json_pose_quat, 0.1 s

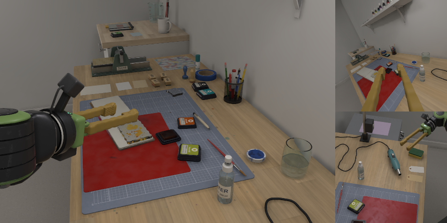R 476 420 1073, -6 95 -30, 100 5 -7, 36. Camera 820 22 1349, -45 76 -47, 87 50 -2
{"arm": {"position": [0.476, 0.420, 1.073], "rotation": [0.447, -0.570, -0.568, -0.390], "gripper": 0.036}}

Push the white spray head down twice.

{"arm": {"position": [0.510, 0.447, 1.053], "rotation": [0.395, -0.628, -0.553, -0.378], "gripper": 0.000}}
